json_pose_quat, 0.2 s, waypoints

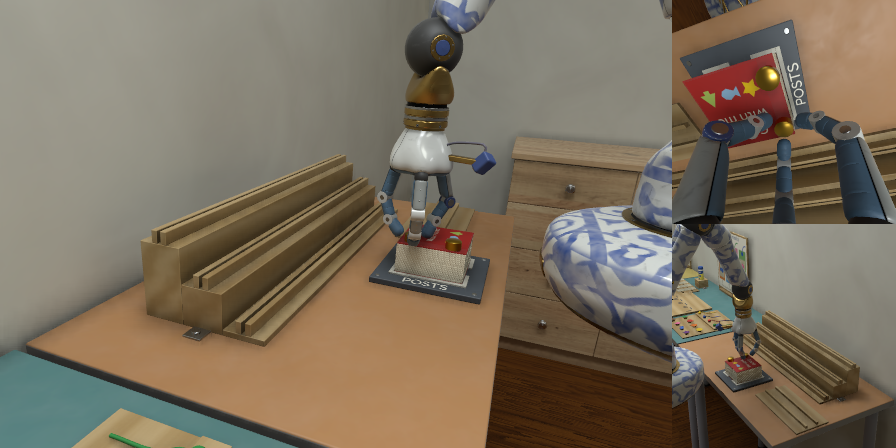R 406 40 77, 1 0 -100, 71 70 0, 31, tips 0 -24 147, 20 12 146, -20 12 146. Base. Camera 277 701 301, 34 -89 -31, -93 -37 5
{"arm": {"position": [0.406, 0.040, 0.077], "rotation": [0.005, 0.384, 0.923, 0.000], "gripper": 0.031, "thumb": [0.000, -0.024, 0.147], "index": [0.020, 0.012, 0.146], "middle": [-0.020, 0.012, 0.146]}, "base": [0.000, 0.000, 0.000]}

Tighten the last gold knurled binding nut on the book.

{"arm": {"position": [0.405, 0.040, 0.078], "rotation": [0.005, 0.149, 0.989, 0.002], "thumb": [0.000, -0.023, 0.146]}}
